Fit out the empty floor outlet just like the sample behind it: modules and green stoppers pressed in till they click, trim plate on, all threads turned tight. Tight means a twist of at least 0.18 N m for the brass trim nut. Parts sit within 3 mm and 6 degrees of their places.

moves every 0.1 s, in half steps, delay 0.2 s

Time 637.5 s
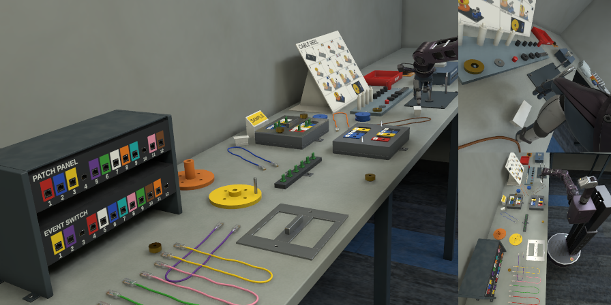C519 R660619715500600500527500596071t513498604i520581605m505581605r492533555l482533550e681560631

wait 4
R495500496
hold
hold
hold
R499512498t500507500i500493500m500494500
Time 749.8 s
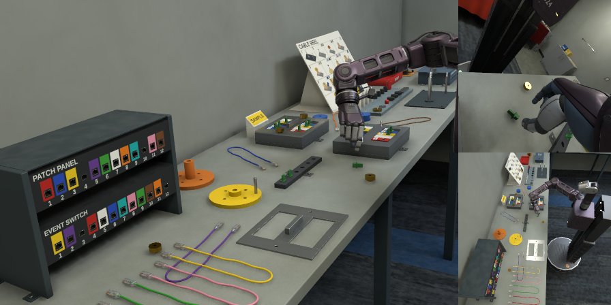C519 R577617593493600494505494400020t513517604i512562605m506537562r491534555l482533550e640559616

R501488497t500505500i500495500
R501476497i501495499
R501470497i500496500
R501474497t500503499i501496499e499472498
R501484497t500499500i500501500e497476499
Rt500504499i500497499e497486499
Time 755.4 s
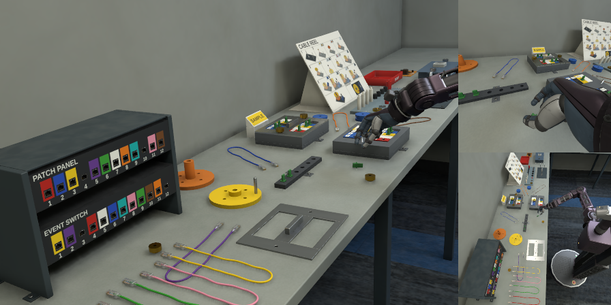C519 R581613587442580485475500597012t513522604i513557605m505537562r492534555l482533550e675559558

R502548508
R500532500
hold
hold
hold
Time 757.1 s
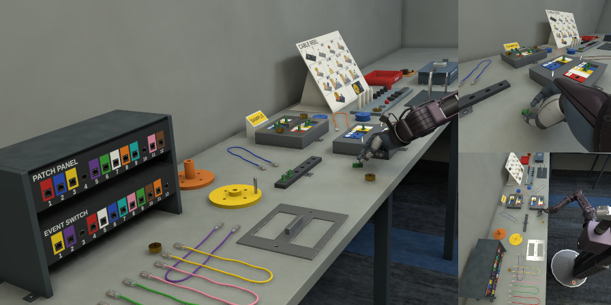C519 R582627592432574502503501600006t513527605i513554605m505537562r492534555l482533550e671566559

R499506498t499504500i500495500
Rt499505500i500495500
Ri500495500
Rt500505500i501494500
R499496498t500503499i501496499
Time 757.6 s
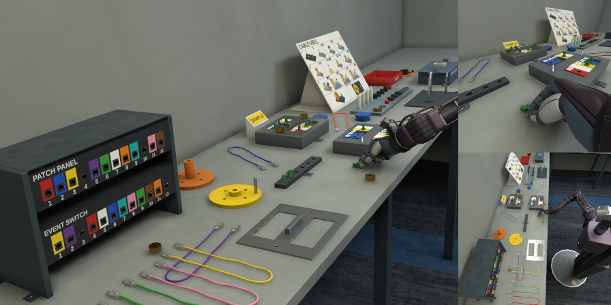C519 R582630592432573502503501600000t513532605i513547606m505537562r492534555l482533550e670567559

R499476498t500508497i501492497m500500498r500500498l501500498
R499450498i501494497m500500497
R499416498t500507497i500499498r500500497
R498396501500498496500t500506498i500499499m501500497l500500498
R498412517501486479500t501506498
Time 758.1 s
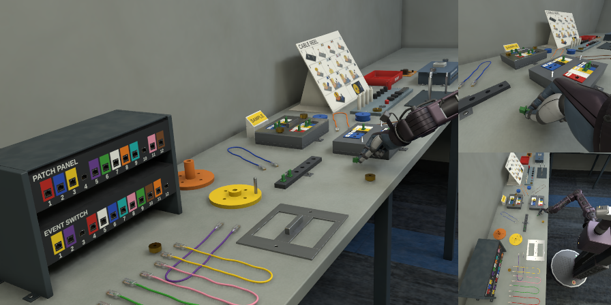C519 R582624592432573502504500600000t513531605i514544606m505537560r492534554l482533549e671566559

R500444534502474461500i501496498r500501499
R498474548504466448500
R498488553507462440500t501504499r500501499l500501499e446460517
R498494553512460437500e433460519
R498494553517460437500
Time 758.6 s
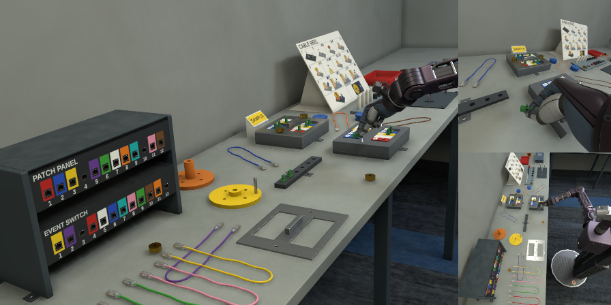C519 R583609599454588494487500599000t513533604i514546605m506537558r492534552l482533547e672558559

R499498550522460439500t501505498i501494498m500500499r500500499
R501498549527460439500t501506498l500500499
R501500549530460441500i501493498m500500498r500501499
R502498551533460442500t501507498i501492498m500500498r500501498l500501498
R503502548537460447500
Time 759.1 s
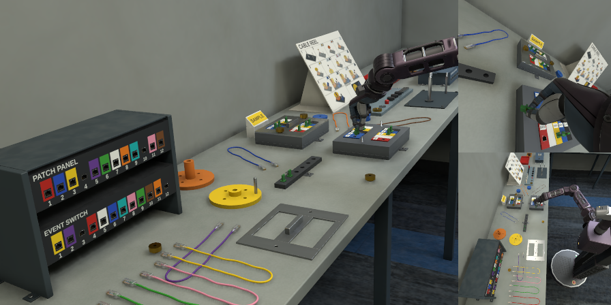C519 R585609613505600502455500589000t513534604i514546605m506537557r492535550l482534546e655550563

R504502547541460449500m500500498
R504504547545460452500i501493497
R505506545547460455500e488524502
R506510542545462461500e497536504
R508516537542468469500e499532503
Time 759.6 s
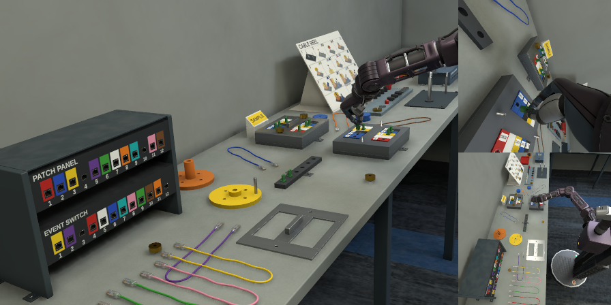C519 R587609627540582541428500570000t513534604i514546605m506537554r492535549l482535544e644550564

R507524526530478480500e496526502
R502530512517486489500t501506498i501494498
R502522504509494495500t501504499i500496499m500500501
R499510498m500500502r500500501l501499501
hold
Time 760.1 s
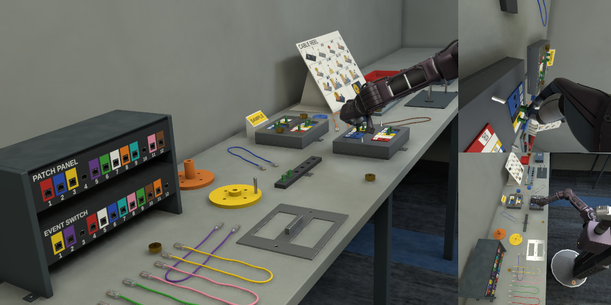C519 R588614635543559568415501553000t513534604i514546605m506537554r492535549l482535544e643556565

Rr500499502
hold
hold
hold
R501496497
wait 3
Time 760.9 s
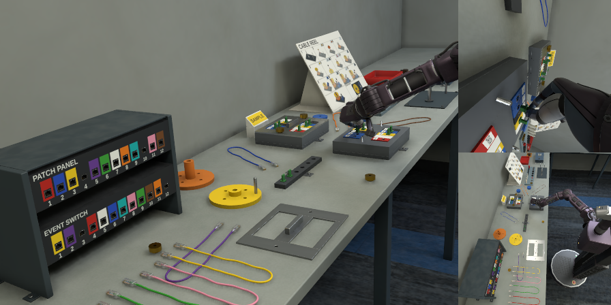C519 R588615635543559569415500553000t513533605i513547606m506537556r492534551l482534545e642557565

R503500494501496506500
R504502491502492512500
R505502493503492510500
R502502495
R501504497
R499506498
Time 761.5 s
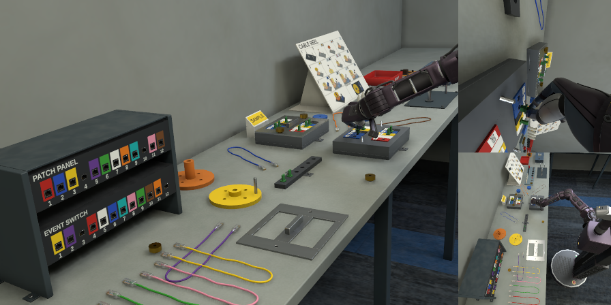C519 R588615634537560571413495550000t513533605i513547606m506537556r492534551l482534545e646558564

R499506498
R501506497
hold
hold
hold
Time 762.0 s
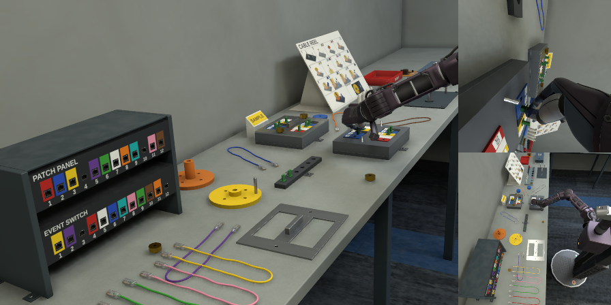C519 R588617634537560571413495549000t513534605i513547606m506537556r492534551l482534545e646559565

R501498497t502505498i501493497
R501492497t502506498i501492497r500501499
R499488498t502507498i501491497m500500499
R499486498t502506498i501493498r500501498l500501499
R499488498t501505499i501495499r500500499
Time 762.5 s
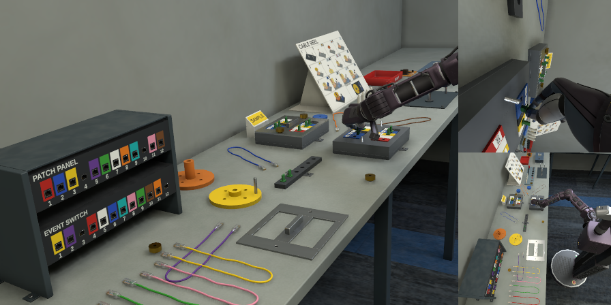C519 R588616634537560571413495549000t513534604i514546605m506537556r492535550l482534545e646559565

Rm499500501r500499500l500500501
R501496497r500499501
hold
hold
R500500496500496500500
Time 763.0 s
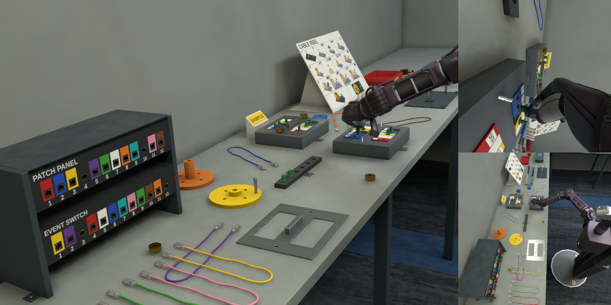C519 R588615634537560571413495549000t514533605i514546606m505537556r492535550l482534546e647558564

R499502494500494500500
R500504496500494500500
R501504497
R501504497
R501504497
R499506498
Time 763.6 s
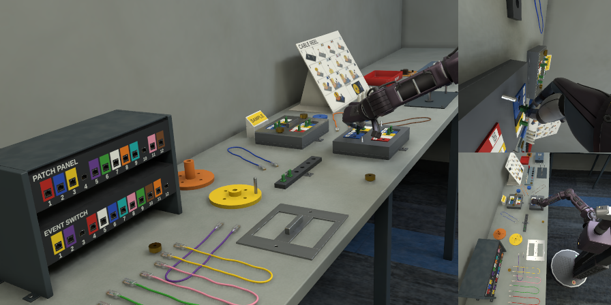C519 R588615634534560572412495546000t514533605i514546606m505537556r492534550l482534546e648558564

R499506498
hold
hold
hold
R501498497t503506498i501493497
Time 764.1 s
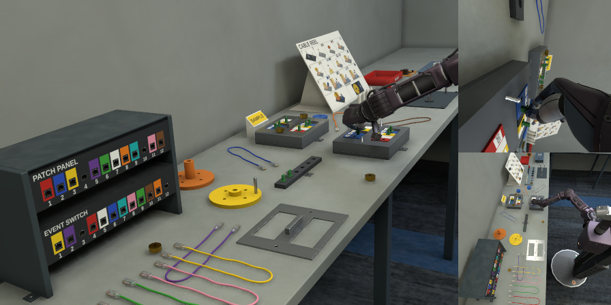C519 R588617634534560572412495546000t513534605i514546606m505537556r492534550l482534546e647559564

R501492497t503507498i501492497l500500499
R499488498m500500499r500501499
R499484498t501506498i501493498
Rt501505498i501495498
Rm500500501r500500501
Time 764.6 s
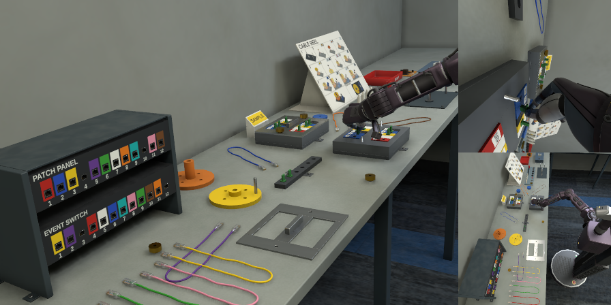C519 R588616634534560572412495546000t514534605i514546606m505537556r492535550l482534545e648559564

Rl500500501
hold
hold
R499498498494496492500
R499500498488494486500
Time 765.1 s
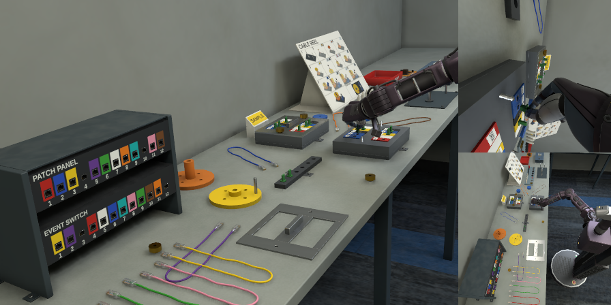C519 R588614634534560572412495546000t514533604i514546605m505537557r492535550l482534546e648558564

R499502498491494487500e496498500
R501504497
R501506497
R501506497
R498506496
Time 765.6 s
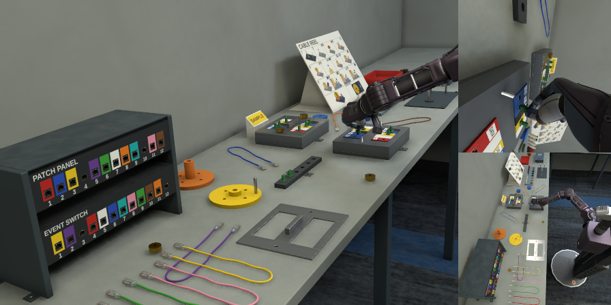C519 R588615634536561570410504543000t514533604i514546605m505537557r492535550l482534546e647558564

R499504498t500505499l501500500
hold
R501502497
hold
hold
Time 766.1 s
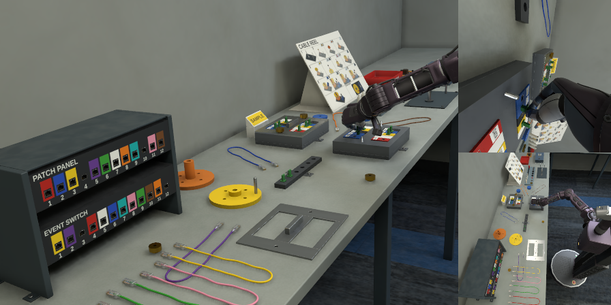C519 R588616634536561570410504543000t513533605i514546605m505537557r492535550l482534546e647558564

R501496497t502506498i501493498
R501492497t502507498m500500499
R500486500t502508497i501492497r499500499l500500499
R499484498t501505498i501494498
Ri501495498
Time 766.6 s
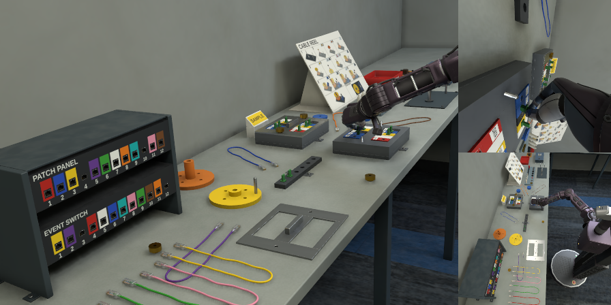C519 R588616634536561570410504543000t514534605i514546606m505537556r492535550l482534546e647558564

Rm500500501
R501498497r500500501l500500501
hold
hold
R500500500505508504500
R500504500509514509500
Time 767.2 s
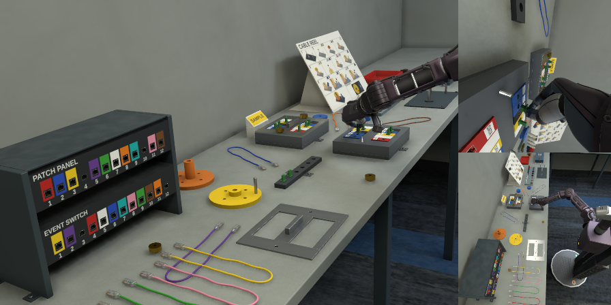C519 R588614634536561570410504543000t514533604i514546605m505537557r491535550l482534546e647557564

R498506501508512507500
R499506498
R499504498
R501506497
R501506497
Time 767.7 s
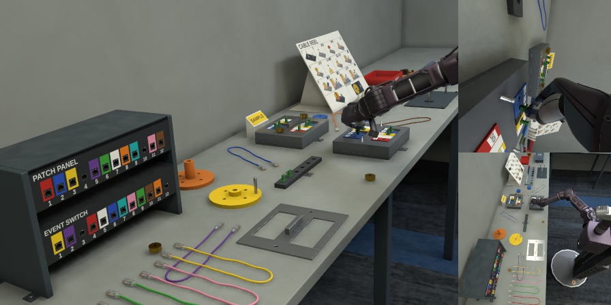C519 R588616634539560570413498550000t514533604i514546605m505537557r491535551l482534546e646559564

R501506497
hold
hold
hold
R501504497t501502499i500497499
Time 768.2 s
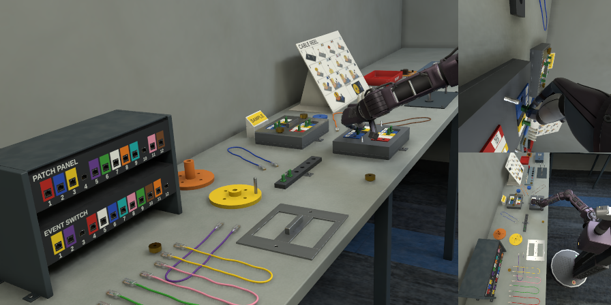C519 R588617634539560570413498550000t513534604i514546605m505537557r491535551l482534546e645560565

R501506497t501500500i501500500
Rt500498500i500502500
Rt500496500i499504500
R501496497t500488500i499510500m500500501r500500501l500500501
R498486496t500487500i499512500m500500502r500500502
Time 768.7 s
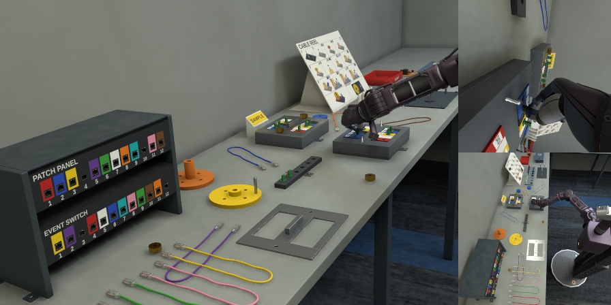C519 R588617634539560570413498549000t512533604i514548605m505537557r491535551l482534546e645561564

R497472495t500492500i499510499l500500501
R498464492i500503500m500500502r500500502l500500501
R497460490i500499500m500500502l500500501
R498462492i500497500r500500502l500500501
R497474495m500500502l501500501
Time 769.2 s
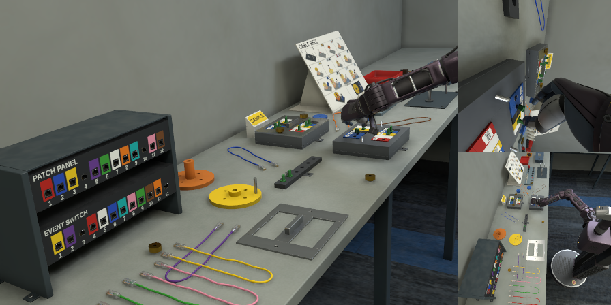C519 R588612634539560570413498549015t512521604i513560605m505537559r491535553l481534547e647559564

hold
Rr500499501l501500501
Rm500500501
hold
R501492497l500499501
R501482497
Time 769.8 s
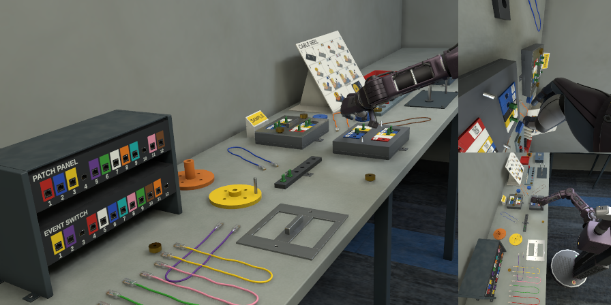C519 R588609633539560570413498549014t513521604i513557605m505537562r491534555l482534549e648557564

R501480497e502484499
Re502490499
R498494496
hold
hold
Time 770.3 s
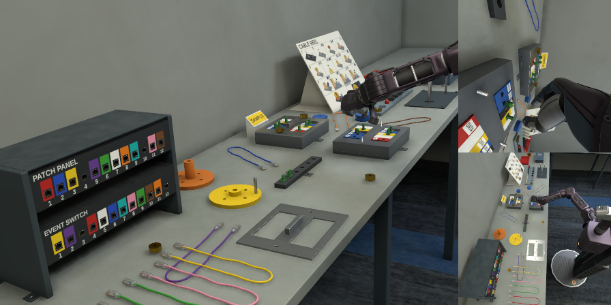C519 R588606633539560570413498549014t513521604i513557605m505537562r491534555l482533550e648555564

B501496500
B503485500
B506471500
B508462501
B509463501
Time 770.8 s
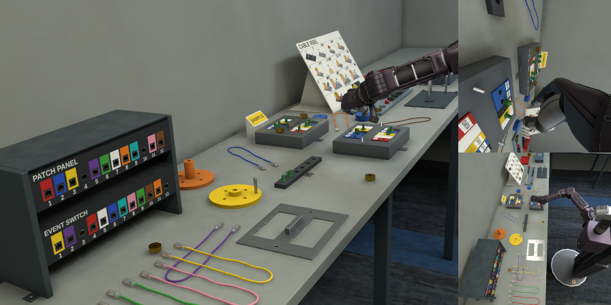C519 R589605635539559570413498549014t513521604i513557605m505537562r491534555l482533550e649555566

B507471501
B503486500
hold
hold
hold
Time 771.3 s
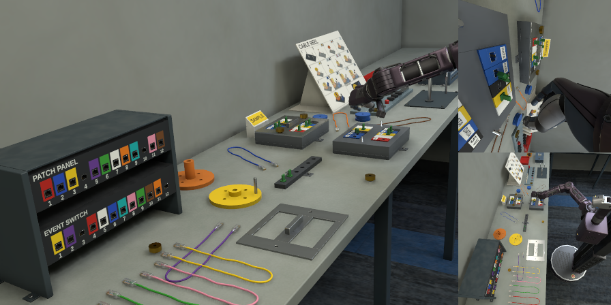C519 R597606650539560570413499549014t513521604i513557605m505537562r491534555l482533550e657555580

hold
hold
hold
hold
R500476496
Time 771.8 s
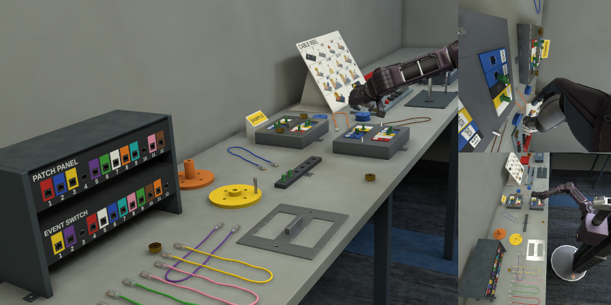C519 R597606649539560570413499549014t513521604i513557605m505537562r491534555l482533550e657555580

R501452497
R501422497
R499400498
R498378496e510448493
R500368496
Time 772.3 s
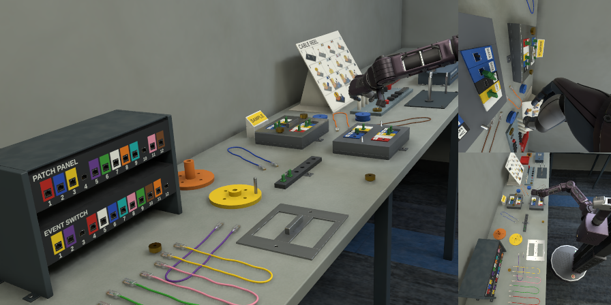C519 R597596649539560570413498549014t513521604i513557605m505537562r491534555l482533550e659552580

R500362496498500501500
R499362494493500504500
R494364488479502511500
R490374481466502518500
R484402474453502527500e463450485
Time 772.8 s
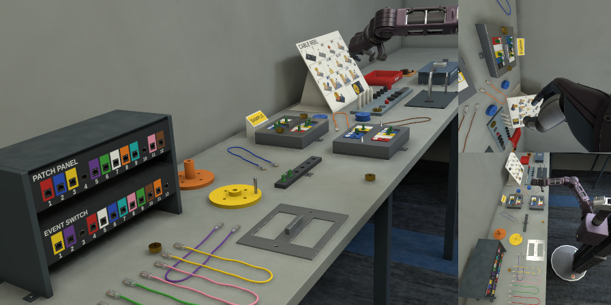C519 R596564648538563568413499549014t513521604i513557605m505537562r491534555l482533550e660539577

R482436471444502531500
R483468468439504534500
R483488468439504534500
R485498472445502533500
R487502475452502530500
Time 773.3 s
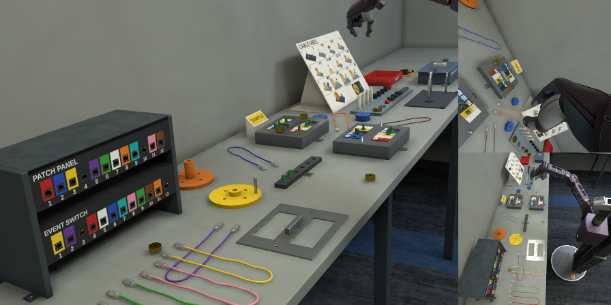C519 R592547641520592533414500552014t513521604i513557605m505537562r491534555l482533550e652530574

R490508481464502521500
R493510486474502516500
R497506490
hold
R502498495500500500500
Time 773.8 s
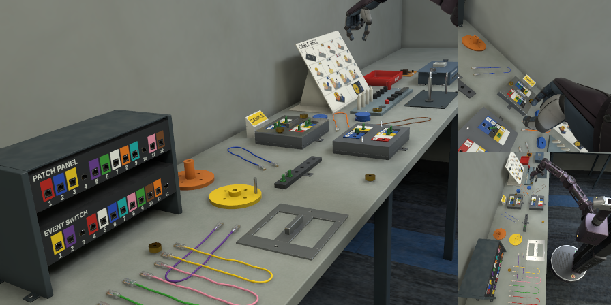C519 R589549636500600501415500553014t513521604i513557605m505537562r491534555l482533550e645531575

R500498496
hold
R501506488500498500500
R502520470500494500500e550504505
R504538444500490500500e583512508
R506558416500486500500
